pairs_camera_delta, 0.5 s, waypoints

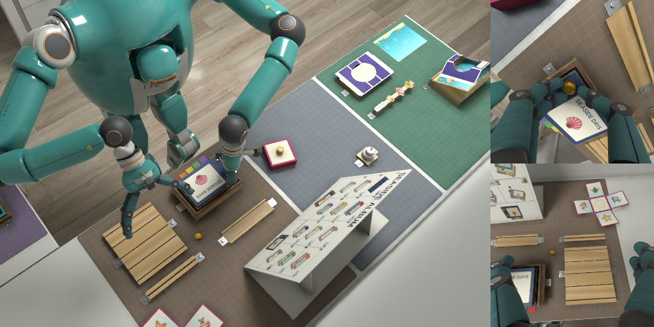R -208 124 1093, 34 83 44, -77 52 -38, 126, tips 0 -93 133, 12 92 135, -12 91 135. L -45 31 1292, -7 49 87, 6 87 -48, 17, tips 0 16 144, 12 -21 147, -12 -14 146. Base. Camera 2016, 6 -49 -87

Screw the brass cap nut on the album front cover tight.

R: position x=+1 y=+0 z=+0 index index_x=+0 index_y=+0 index_z=+0 middle middle_x=+0 middle_y=+0 middle_z=+0 | L: position x=+5 y=-1 z=+0 rotation rx=+2.8 ry=-22.0 rz=-39.8 grip=+3 thumb thumb_x=+0 thumb_y=+2 thumb_z=+0 index index_x=+0 index_y=+0 index_z=+0 middle middle_x=+0 middle_y=-2 middle_z=-1 | base forward=+0 left=+0 turn_left=+0.0
